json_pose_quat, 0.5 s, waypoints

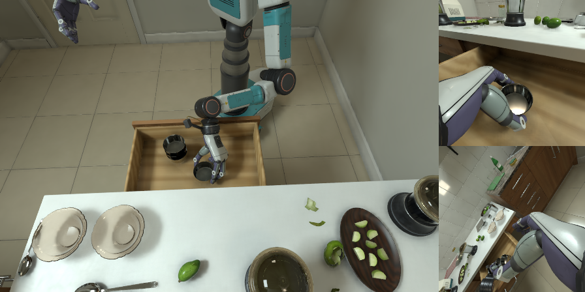R 599 -101 380, -4 98 -21, 93 -4 -37, 93, tips 15 -10 122, 21 103 119, 4 105 123, -13 105 119, -28 101 98. L 600 380 27, 60 -1 -80, -1 -100 0, 71, tips 15 -4 122, 24 -90 123, 6 -89 123, -8 -31 78, -18 -32 70. Camera 816 667 777, -37 -37 -85, -68 73 -2
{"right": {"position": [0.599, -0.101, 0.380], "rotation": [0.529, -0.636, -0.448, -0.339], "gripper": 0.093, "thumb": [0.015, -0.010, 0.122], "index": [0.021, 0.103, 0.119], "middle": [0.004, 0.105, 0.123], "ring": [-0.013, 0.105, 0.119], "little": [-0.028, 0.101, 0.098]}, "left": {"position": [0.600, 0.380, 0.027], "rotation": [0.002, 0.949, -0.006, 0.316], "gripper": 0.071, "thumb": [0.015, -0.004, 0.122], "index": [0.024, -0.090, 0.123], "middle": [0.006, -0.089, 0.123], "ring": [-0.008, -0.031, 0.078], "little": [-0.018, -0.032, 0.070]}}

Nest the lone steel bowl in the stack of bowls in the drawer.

{"left": {"position": [0.600, 0.379, 0.031], "gripper": 0.051, "thumb": [0.016, -0.023, 0.121], "index": [0.023, -0.079, 0.124], "middle": [0.006, -0.077, 0.122], "ring": [-0.008, -0.030, 0.074], "little": [-0.016, -0.031, 0.067]}}
